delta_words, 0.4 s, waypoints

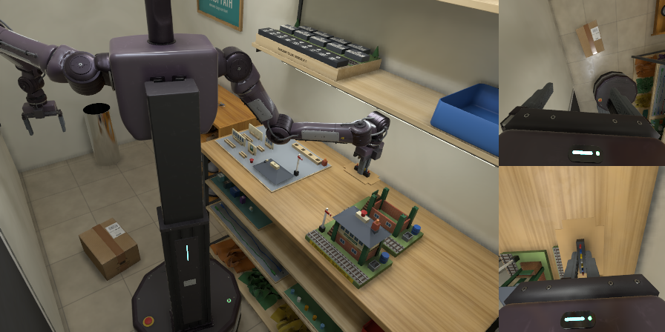R 478 780 1067, 0 100 0, 80 0 60, 13. L -794 767 1237, 0 100 0, 95 0 31, 110. Base. Camera 941, 3 59 81, 100 -5 0

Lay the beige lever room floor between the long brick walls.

R right 3 up 1 near 7 tipaway 0 close 13 L right 0 B500500500
